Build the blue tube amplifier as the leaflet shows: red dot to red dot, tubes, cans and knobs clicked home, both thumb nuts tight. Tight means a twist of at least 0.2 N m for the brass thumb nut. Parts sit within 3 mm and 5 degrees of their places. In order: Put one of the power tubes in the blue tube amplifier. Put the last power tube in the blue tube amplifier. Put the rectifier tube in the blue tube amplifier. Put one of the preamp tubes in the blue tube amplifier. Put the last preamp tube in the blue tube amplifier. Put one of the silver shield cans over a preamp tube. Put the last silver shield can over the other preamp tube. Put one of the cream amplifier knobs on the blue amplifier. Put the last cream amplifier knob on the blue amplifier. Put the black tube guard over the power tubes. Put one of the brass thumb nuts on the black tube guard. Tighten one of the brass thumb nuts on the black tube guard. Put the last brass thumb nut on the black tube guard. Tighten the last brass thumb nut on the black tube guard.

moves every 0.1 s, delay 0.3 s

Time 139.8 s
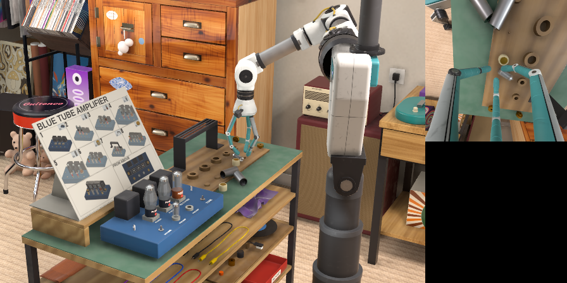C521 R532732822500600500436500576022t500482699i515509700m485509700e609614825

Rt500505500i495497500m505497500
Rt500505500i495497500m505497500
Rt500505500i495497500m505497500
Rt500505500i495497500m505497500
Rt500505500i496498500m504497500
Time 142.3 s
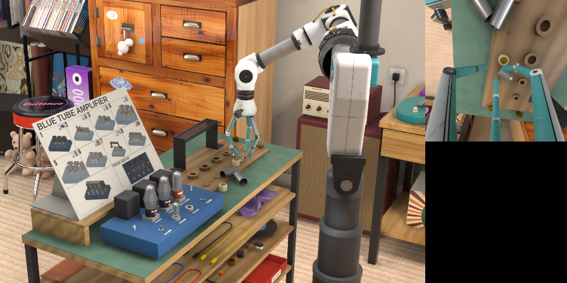C521 R532732822500600500436500576039t500466700i519511699m481511699e609614825

R500496499
R500487499
R499477501500501500500
R492477512500504500500
R484485523500506500500
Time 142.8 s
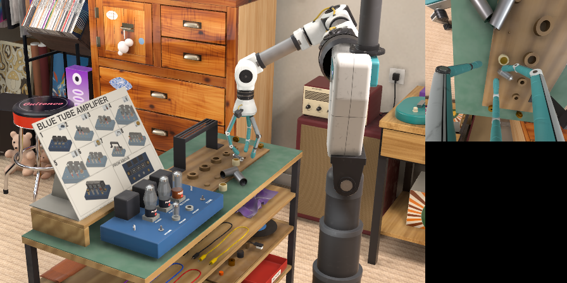C521 R532731823500600500435500576046t500455700i519511699m481511699e610614824

R482500524500506500500
R486511518500505500500
R493512509
hold
hold
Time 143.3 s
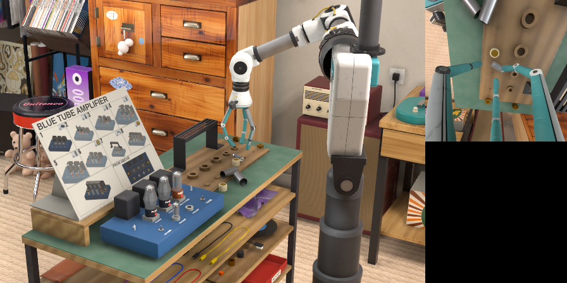C521 R527727829500600500440500580047t500455700i519511699m481511699e607615825

hold
hold
R501510498
R502521498
R502528498
R501527498500501500500
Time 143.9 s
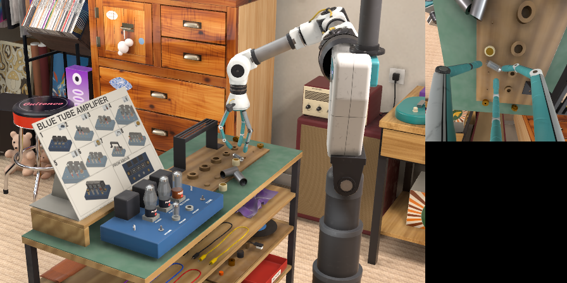C521 R526730831500600500441500581047t500455700i519511699m481511699e606616825

R501518499
hold
hold
hold
hold
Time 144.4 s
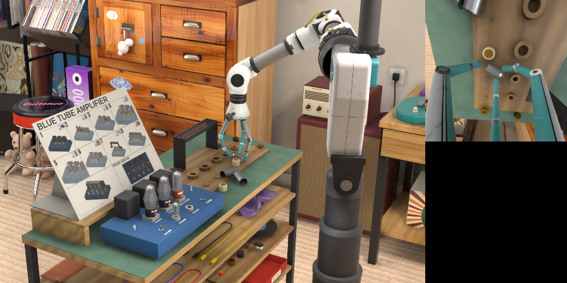C521 R526739830500600500442500581047t500455700i519511699m481511699e602619825

Ri499499500m502499500
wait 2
Ri499499500m502499500
hold
Ri499499500m502499500
Ri499499500
Ri499499500
